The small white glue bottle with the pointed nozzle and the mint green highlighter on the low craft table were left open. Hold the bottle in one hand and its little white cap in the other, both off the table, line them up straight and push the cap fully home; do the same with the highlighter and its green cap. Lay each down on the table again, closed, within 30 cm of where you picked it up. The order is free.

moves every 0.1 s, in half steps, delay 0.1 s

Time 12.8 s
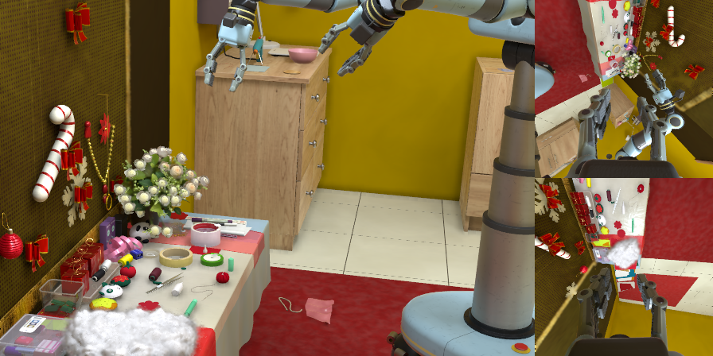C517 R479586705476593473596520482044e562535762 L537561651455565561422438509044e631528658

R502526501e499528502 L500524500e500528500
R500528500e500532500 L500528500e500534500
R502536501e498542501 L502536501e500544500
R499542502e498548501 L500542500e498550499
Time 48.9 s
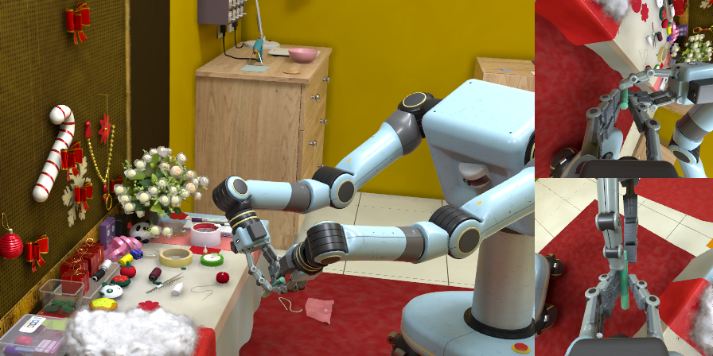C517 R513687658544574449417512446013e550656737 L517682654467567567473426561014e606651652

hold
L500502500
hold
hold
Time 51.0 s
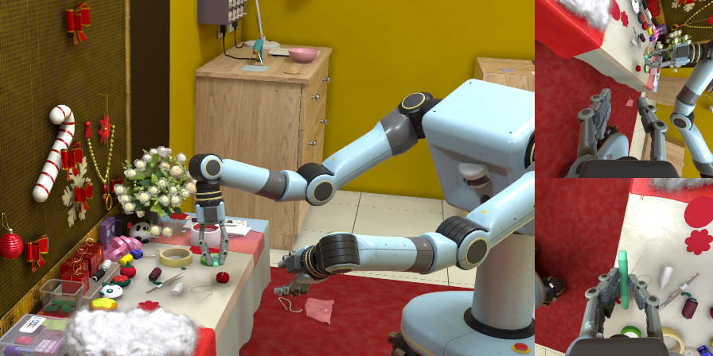C517 R477696713512597479401511494013e539662760 L518679652459556572492419558044e610657650

R448518595526526512500 L500500500500502500500
R456526583522522511500
R466536563517518507500
R482550538511512505500 L501502502
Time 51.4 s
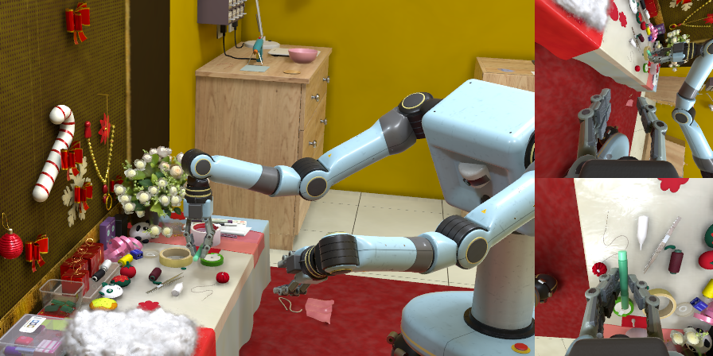C517 R466700732503600495401503513013e537660766 L518679652459556573493419558044e610656650

R492560519
R499560504
R500548500 L500500500
R500536500
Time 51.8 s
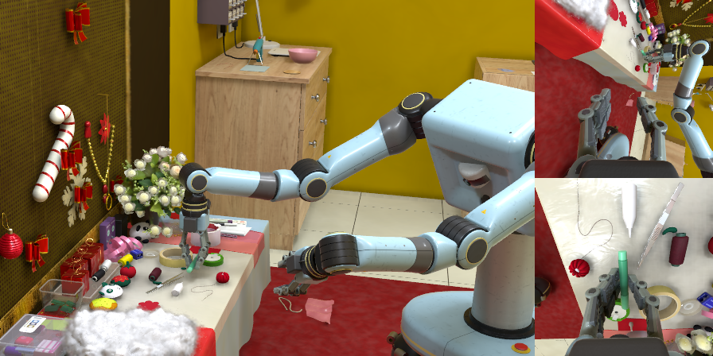C517 R463711738501600500402501519013e537662767 L518679652459556573493419558044e610656650

R500524500
R500514500
R500508500
hold
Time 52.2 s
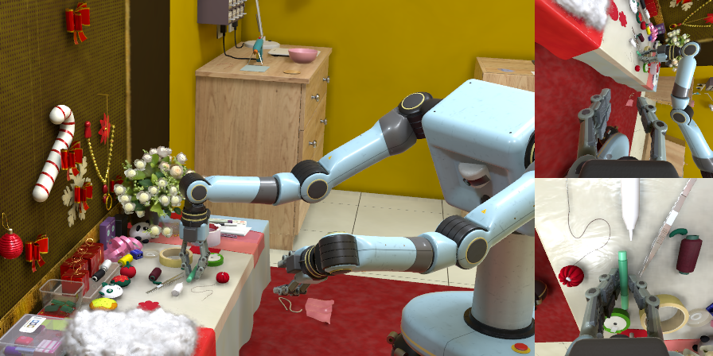C517 R463717737500600500402500519013e538662767 L518679652460556573493419558044e610656650

hold
R500500500502500501516
hold
R502502501500500500500
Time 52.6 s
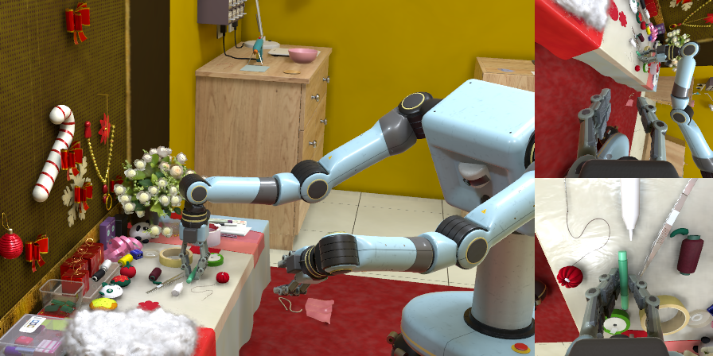C517 R463717738500600500402500519015e538662767 L518679652460556573493419558044e610656650

R502502501
R500500500
R500492500
R500478500
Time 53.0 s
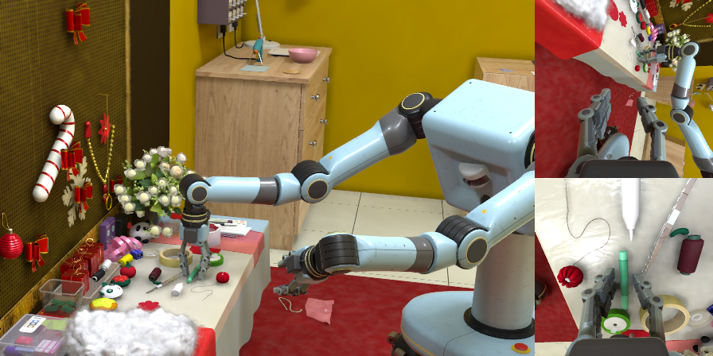C517 R463717738500600500402500519030e538662767 L518679652460556573493419558044e610656650

R501456498
R500440494499500502514
R494436477502500507500
R489442459503502511500
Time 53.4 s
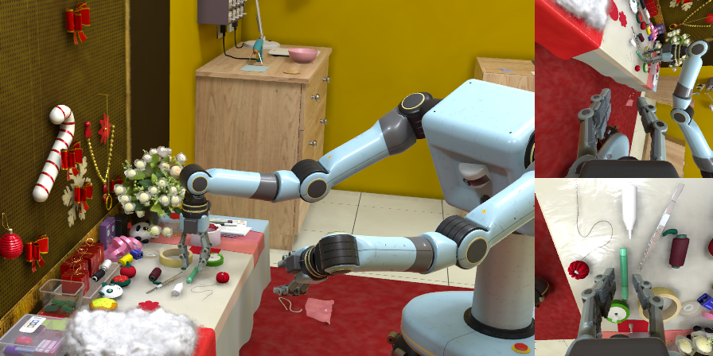C517 R463709737499600500402499518031e537662767 L518679652460556573493419558044e610656650

R486456431505502518500
R483472413506500523500
R484496409505498525500
R487514421504498522500
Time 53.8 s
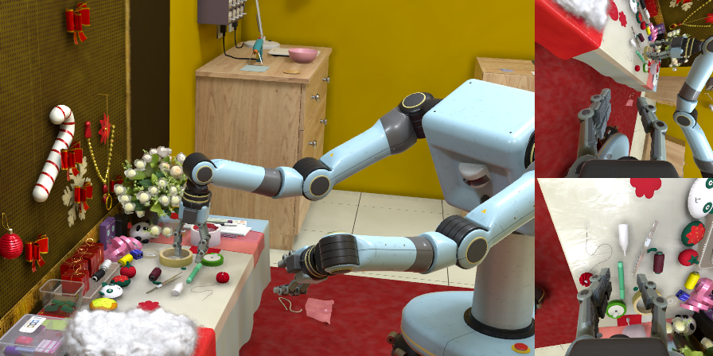C517 R461700727490599502402490519044e538658757 L518679652460556573493419558044e610656650

R491530447503498518500
R495534469
R497530489
R499520496499500502500
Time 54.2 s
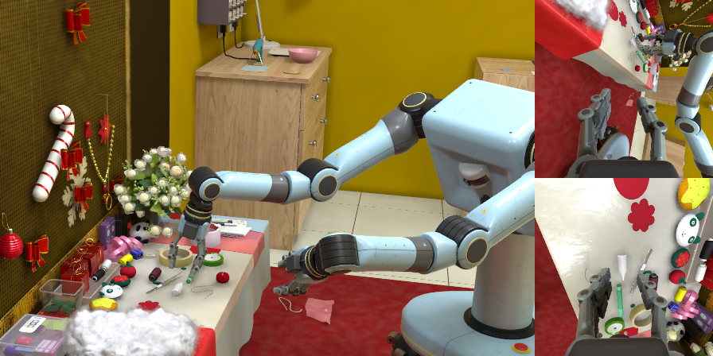C517 R458704713477597505405476518044e541656749 L518679652460556573493419558044e610656650

hold
hold
hold
hold
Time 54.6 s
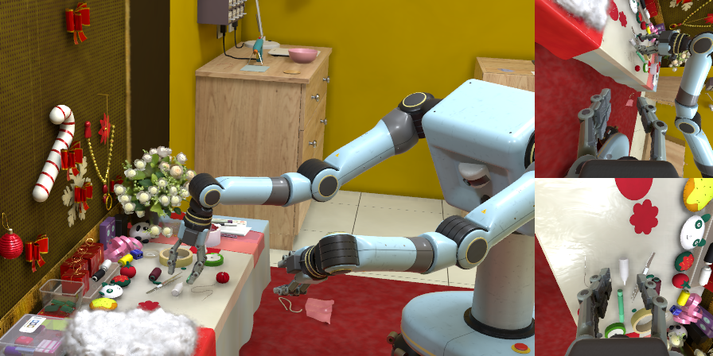C517 R458706712476597505405475518044e541656749 L518679652460556573493419558044e610656650

R499506504500500500487
R499512510
R497522516498500499500
R495528517
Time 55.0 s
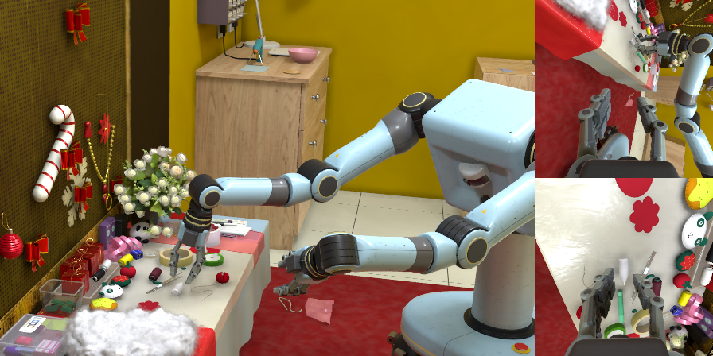C517 R458707713476597505405475518032e541656750 L518679652459556573493419558044e610656650

R493532515
R495530509500498500500
R495526503
R496520501
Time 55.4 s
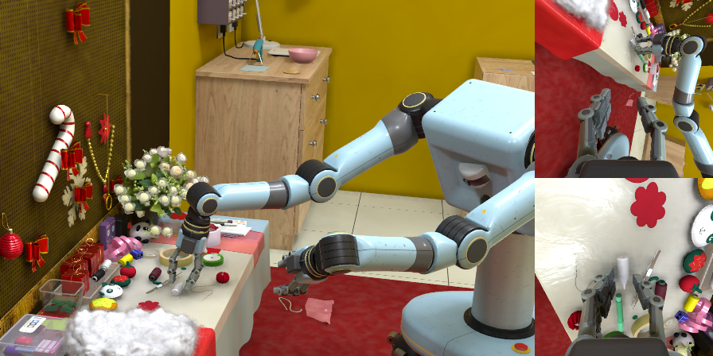C517 R457714716476597504404476517031e541657751 L518679652459556573493419558044e610656650

R498514501
hold
R500506500
R500506500499500502469
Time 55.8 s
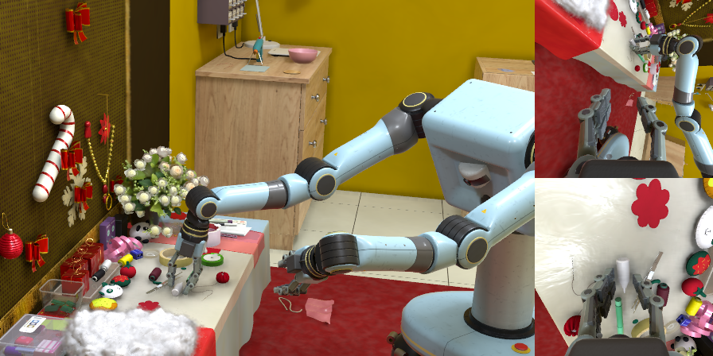C517 R456716716476597504404476517031e540656751 L518679652459556573493419558044e610656650

hold
hold
hold
hold
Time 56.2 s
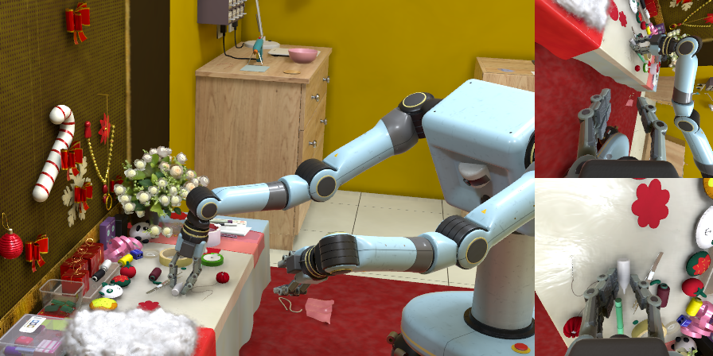C517 R456716716476597504405475517020e540657751 L518679652460556573493419558044e610656650

hold
hold
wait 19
R500492500
R502476501 L500502500500498500500
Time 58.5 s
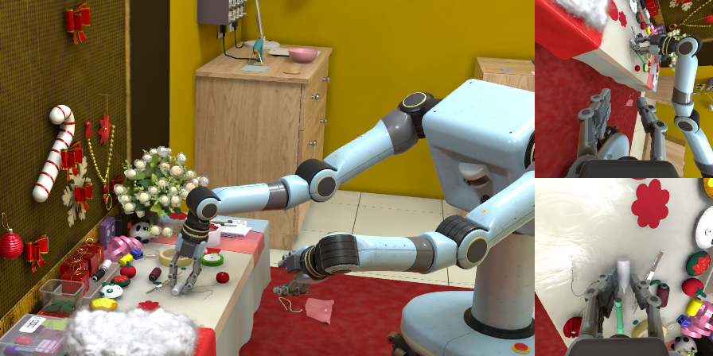C517 R456716716476597504405475517019e540657751 L518679652459556573493419558044e610656650

R502450501
R507432498
R514424490497498497500
R523428478494492494500
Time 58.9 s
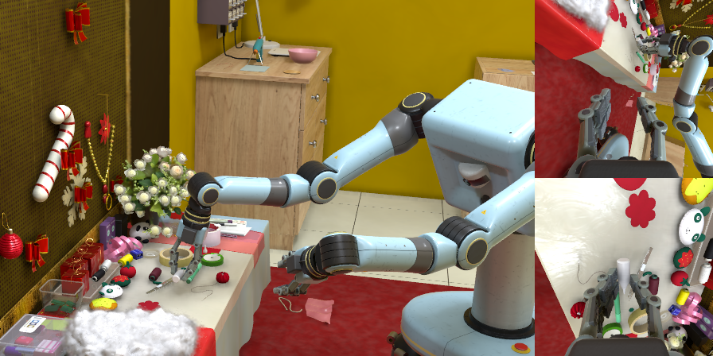C517 R457705715475597503405475517019e541658752 L518679652459556572493419558044e610656650

R539444462488484492500
R555460444484478491500
R566476434478474489500
R570482429477472487500
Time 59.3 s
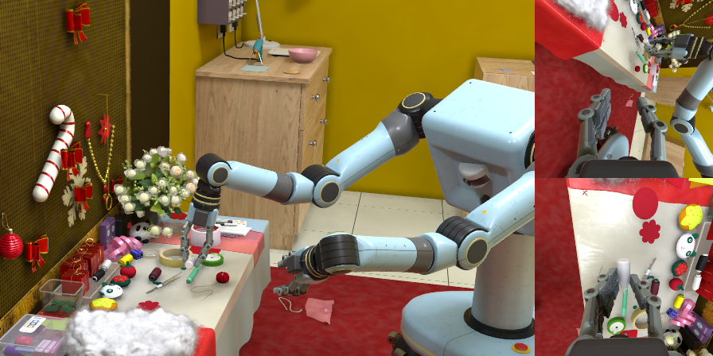C517 R466694706480598492402481507019e543660751 L518679652459556572493419558044e610656650

R574488429475470486500
R574490429474470488500
R575494433474470488500
R575496433474470490500
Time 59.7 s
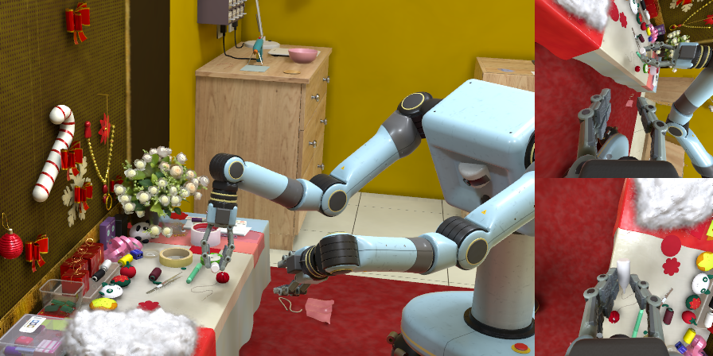C517 R481691692492596472401489489019e547666749 L518679652459556572493419558044e610656650

R576500435474470490500
R578502438474470490500
R574504441476470490500
R572504443475472492500
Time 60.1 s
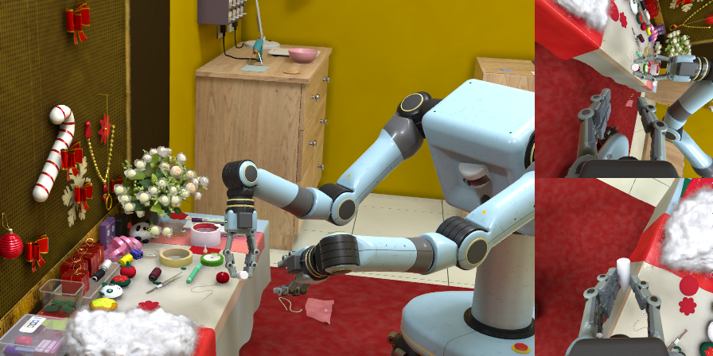C517 R496691679506589456405491471019e553671747 L518679652459556572493419558044e610656650

R566496443479478494500
R556488446485484495500
R539480455490490497500
R525480468
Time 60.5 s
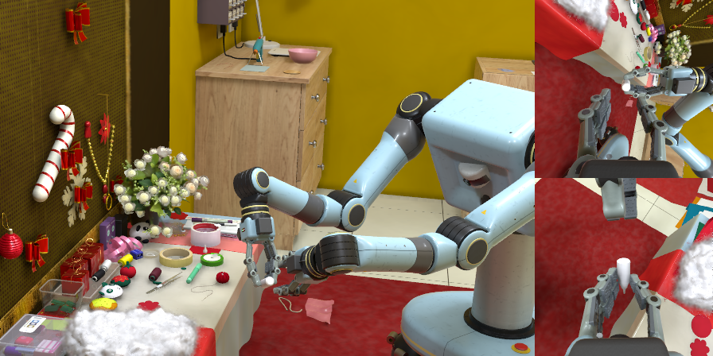C517 R509690668516583446410490458019e559674744 L518679652459556572493419558044e610656650

R512488481
R507496492
R502500499
hold
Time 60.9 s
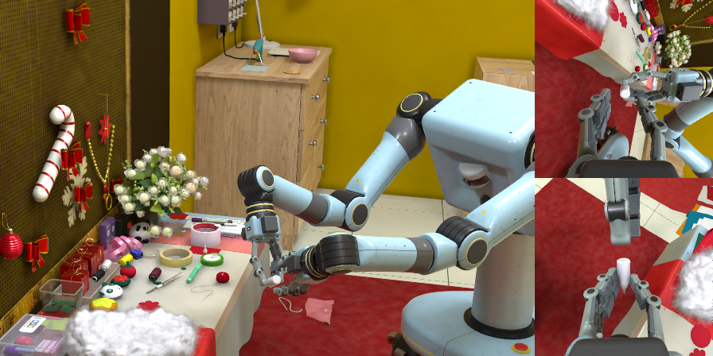C517 R511687664517582446410490457019e560673741 L518679652459556572493419558044e610656650

hold
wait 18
L498504506500502500495
L496508513
L491514522501502498500
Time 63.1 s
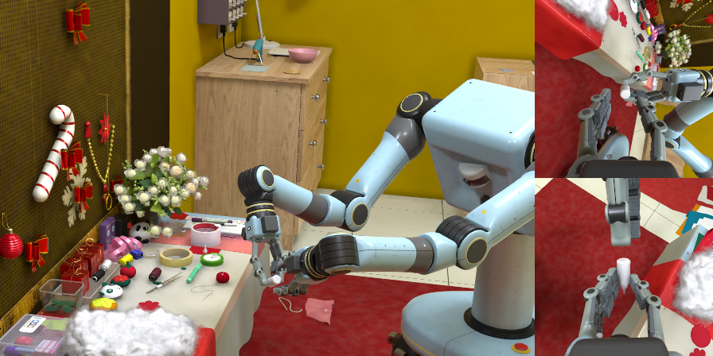C517 R511687664517582446410490457019e560673741 L518680653459556573493419558040e610656650

L489520528501504498500
L487520529501504498500
L490516526
L493510517
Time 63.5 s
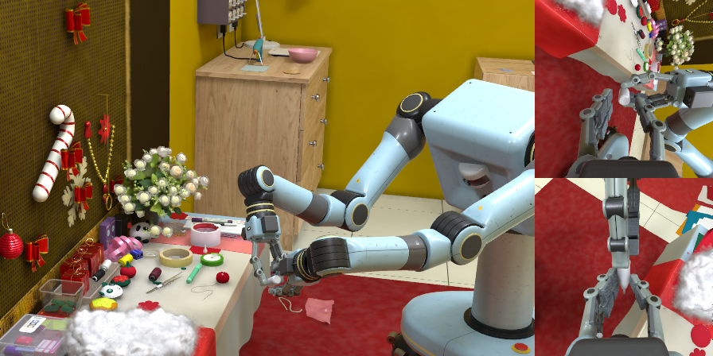C517 R511687665517582446410490457019e560673741 L515683658462556574493419558039e608655652

L498508508
hold
hold
hold
